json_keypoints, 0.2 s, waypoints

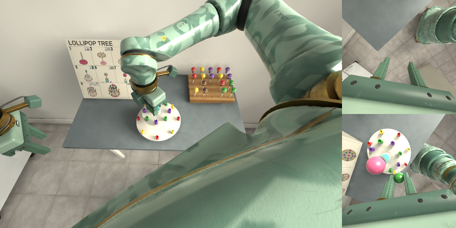R 353 -123 235, -1 -2 -100, -99 -17 1, 24. L 432 220 233, 0 0 -100, -100 -2 0, 48. Base. Head -33 60. Camera 103 -36 638, 42 -28 -86, -55 -83 0
{"right": {"points": [354.1, -120.3, 354.7, 375.1, -118.9, 234.6, 331.8, -126.3, 234.9]}, "left": {"points": [432.5, 220.2, 353.2, 398.4, 219.2, 233.2, 466.4, 220.6, 233.1]}, "base": [0.0, 0.0, 0.000], "head": [-0.583, 1.040]}

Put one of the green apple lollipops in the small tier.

{"right": {"points": [384.4, -102.4, 347.8, 394.6, -102.2, 227.8, 374.8, -105.6, 227.8]}, "left": {"points": [432.4, 219.8, 353.3, 398.3, 218.7, 233.3, 466.2, 220.1, 233.2]}, "base": [0.0, -0.1, 0.000], "head": [-0.580, 1.041]}
